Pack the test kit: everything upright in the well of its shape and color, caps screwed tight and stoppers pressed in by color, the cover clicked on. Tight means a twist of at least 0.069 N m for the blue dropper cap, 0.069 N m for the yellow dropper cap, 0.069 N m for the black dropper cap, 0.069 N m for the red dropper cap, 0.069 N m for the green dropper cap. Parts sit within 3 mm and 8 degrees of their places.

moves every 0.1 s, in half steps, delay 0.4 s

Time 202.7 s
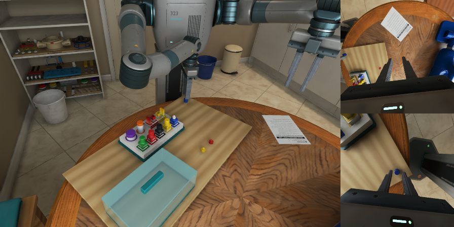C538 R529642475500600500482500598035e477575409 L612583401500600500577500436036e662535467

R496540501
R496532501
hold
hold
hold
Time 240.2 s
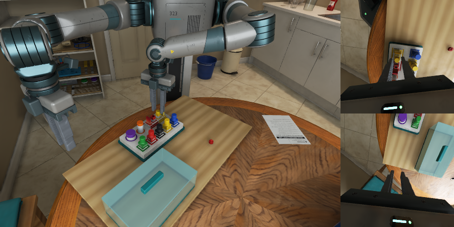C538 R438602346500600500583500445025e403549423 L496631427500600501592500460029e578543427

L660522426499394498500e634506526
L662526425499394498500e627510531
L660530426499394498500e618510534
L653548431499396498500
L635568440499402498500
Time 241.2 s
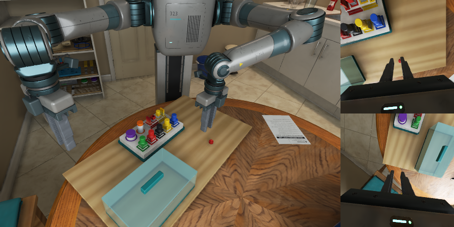C538 R439601347500600500583500445025e402549423 L547636402500600501568500574024e620541435

hold
hold
L501498502
L501498502
L501504502
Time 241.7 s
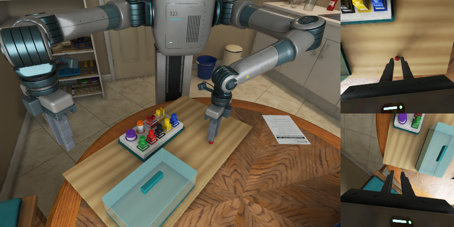C538 R438602347500600500583500445025e402549423 L552644400500600500557500582024e624548436

L501512502
L501520504
L501522504
L501518502
L501510502
hold
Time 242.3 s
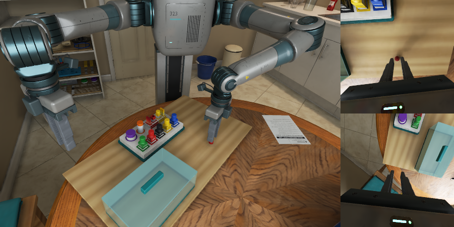C538 R439602347500600500583500445025e402549423 L552645400500600500557500582024e624548436

hold
L501498502500500500475
hold
hold
hold
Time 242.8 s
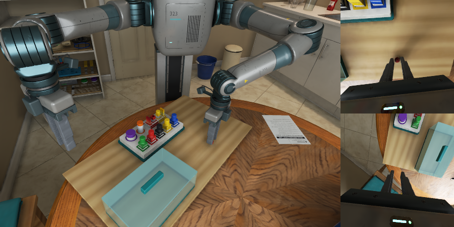C538 R439602347500600500583500445025e402549423 L552648400500600500557500582024e623550436

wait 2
R519496516509506495508 L497484503505496507500
R542494531518512487500 L491466504510490515500
R580490557536524471500 L478442504522480534500e541506518
R612486581551532459500 L464422505531470552500e558518529
R636484598559540447500 L450406504535462570500
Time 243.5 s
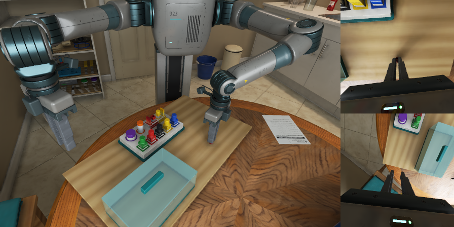C538 R439602347500600500583500444025e402549423 L552648400500600500557500582008e623550435

R648484608563542440500e507552497 L441396503534458579500
R652482611562544431500e482572515 L438394505532456584500
R654480612559546426500e461586532 L436392505529456587500
R652480613556546423500e443598552 L436392505524456589500
R652478613551546421500 L438392505520456591500
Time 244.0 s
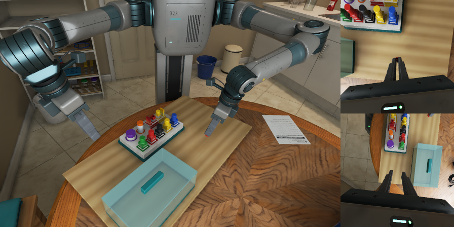C538 R455600358524594523572499431033e406551420 L546636401472595513543500590008e631552439

R649478610546546418500 L438392505513456591500
R647476609539544417500 L439394504509456591500
R641478605534544416500 L439394504503456591500
R632480599529542420500 L441398503498456589500
R609484583524536433500 L452414503497462576500
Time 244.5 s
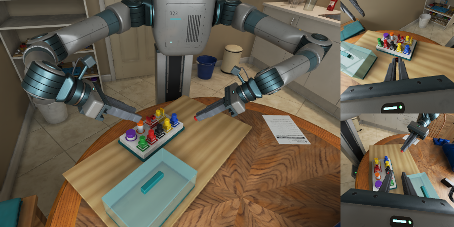C538 R484598379570560538548499413033e399566427 L533616401423563512516500599008e646566450

R581486561517528449500e495602564 L467434502495470560500
R548490537509518467500e503574542 L482458503497480537500
Re507548523 L490478502498490522500
hold
L497494503
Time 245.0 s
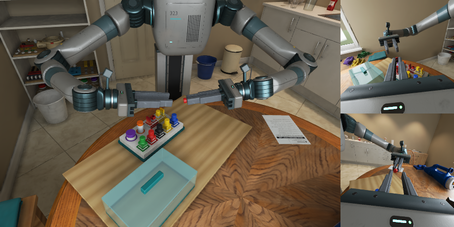C538 R510595398597511524524500403033e388588444 L522598402401513489489500599008e652590465

hold
R501498504
hold
hold
hold
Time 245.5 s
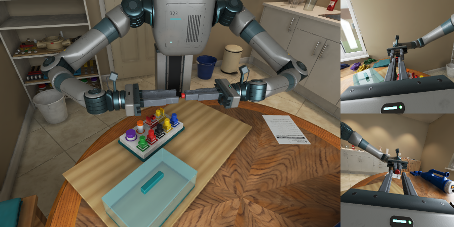C538 R514594401598500518518500402033e388597450 L520594402402500482482500598008e650602470

R503498503 L500498504
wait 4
R510498505
R520496507e515516494
R530496510e521522494
R531496509e523526493
R524498508
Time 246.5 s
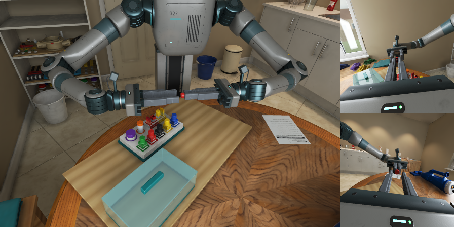C538 R514594401598500518518500402033e388597450 L520594402402500482482500598008e650602470

hold
hold
hold
hold
R501498502500500500467
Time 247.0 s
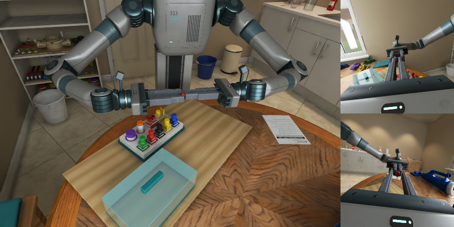C538 R519594402598500518518500402033e391600449 L520594402402500482482500598008e650602470

hold
hold
hold
hold
hold
hold
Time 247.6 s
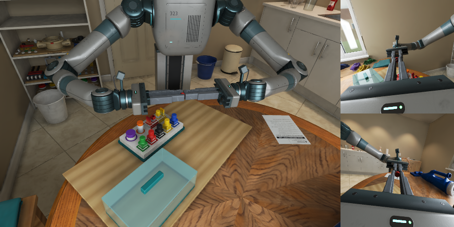C538 R519594402598500518518500402018e391601449 L520594402402500482482500598008e650602470

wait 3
L501498502500500500515
hold
hold
R501498502
L508498503
L522498507
R498502505498498507500 L532498505500500494500
R489512511496496519500 L535500497502500482500
R477524519492490535500 L538500488505500464500
R464540529487484554500 L546500476509500445500e538344453
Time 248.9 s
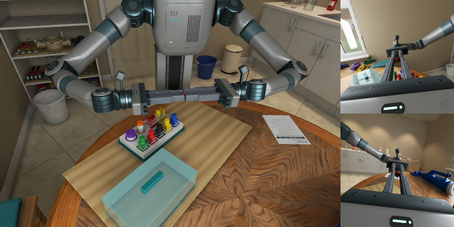C538 R519594402598500518518500402018e391601449 L520594402402500482482500598023e650602470

R453552533482480569500 L556502468511500429500e529328448
R444562539478478581500 L566504460513500418500e507320440
R438568541474476589500 L575504454515498411500
R433572543468474596500 L579504450517498404500
R429574544464472597500 L583504449517498399500
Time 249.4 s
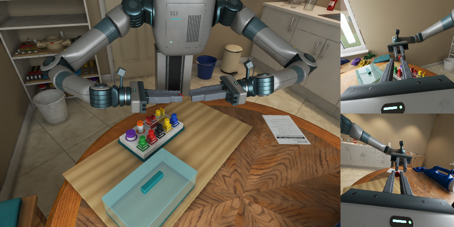C538 R517597404597514522522500402018e389594447 L526594401402514483483500598023e656589468

R427576543458472597500 L585504448518498395500
R427576543454472597500 L587502447518498395500
R428578542451472596500 L585500448518498395500e358348420
R434576540449474590500 L582500451516498397500
R446566532456478575500 L570496460513500411500
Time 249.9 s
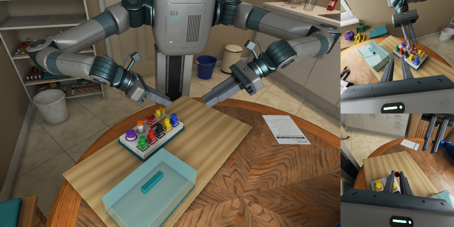C538 R506610412570566528538500407018e388575439 L539596393425565488483500599023e654555456

R463552521465484554500 L553496471510500430500
R479532512478490532500 L532496483506500455500
L517498494
R498506505
R501502504499498503500
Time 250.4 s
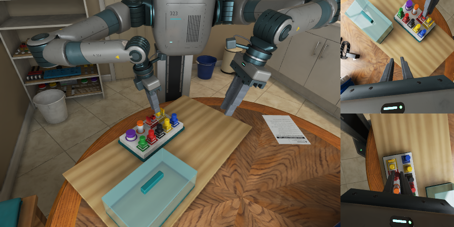C538 R493625420515598510554500416018e399567427 L554597382480598497482499598023e631528442

hold
hold
R501498504
hold
L501500502
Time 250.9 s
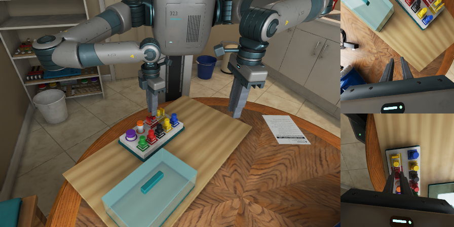C538 R490630421501600500557500418018e405567423 L558596380500600500482500598023e621523439

R501498504 L501502502
hold
hold
R501498504
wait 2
R501500504
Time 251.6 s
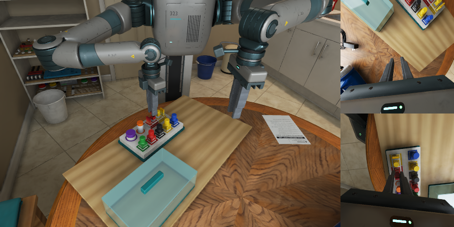C538 R490630421501600500558500418018e405567423 L558597380500600500482500598023e620523438

R501502502
R501506502
R501512502
R501516502
R501518502
R501516502
R501514502
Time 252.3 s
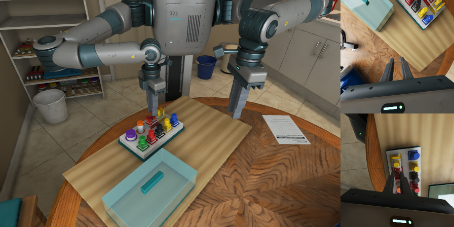C538 R490630421501600500558500418018e405568423 L558597380500600500482500598023e620523438

R501514504
R501514504
hold
R501514502501500502500
hold
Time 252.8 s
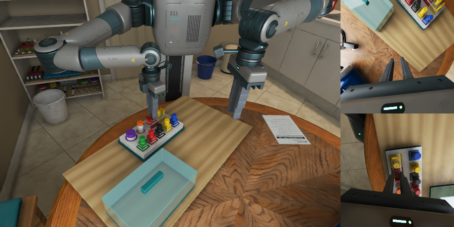C538 R490634421501600500557500418018e405569423 L558597380500600500482500598023e620523438

hold
hold
hold
R500504504
R500498504
